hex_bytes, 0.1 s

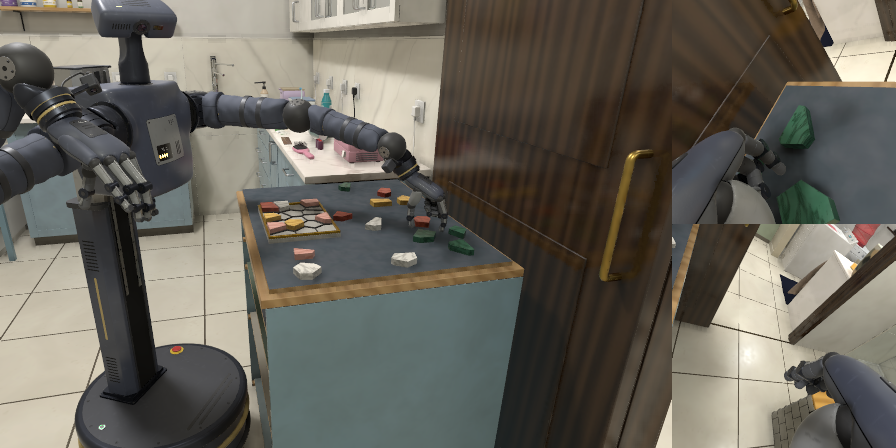R -331 236 680, 0 100 0, 96 0 -27, 96, tips 15 -12 123, 21 106 124, 4 106 125, -13 107 122, -28 104 102. L 241 441 1144, 2 100 0, -93 2 36, 41, tips 15 -8 125, 15 -84 126, 6 -44 74, -10 -40 66, -21 -39 60. Base. Camera 1334, 0 36 93, 100 -1 0

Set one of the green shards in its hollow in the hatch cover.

800800800800800800000800800800800800800800800800800800800800800800800800800800800800920800800800800800800800800800800800800800800800800800800
